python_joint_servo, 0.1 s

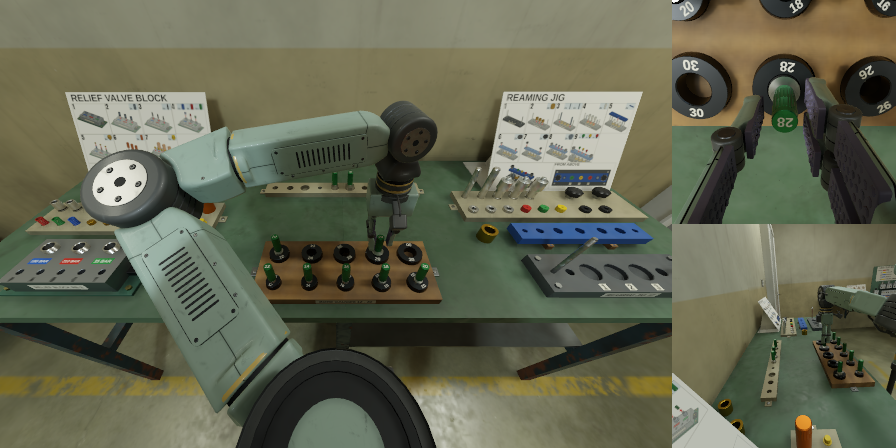R joints -51 108 70 126 64 95 101, 567 -102 85, 1 0 -100, 0 100 0, 29. Torso joints 585. Base. Head 0 46. Camera 237 0 475, 69 0 -72, 0 -100 0
arm.servo_j([-0.893, 1.892, 1.226, 2.192, 1.118, 1.650, 1.769])
arm.gripper.move(0.029)
torso.move(0.585)
base.move(0.000, 0.000, 0.000)
head.move(0.001, 0.804)

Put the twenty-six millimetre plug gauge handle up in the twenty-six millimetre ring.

arm.servo_j([-0.893, 1.897, 1.216, 2.185, 1.108, 1.657, 1.772])
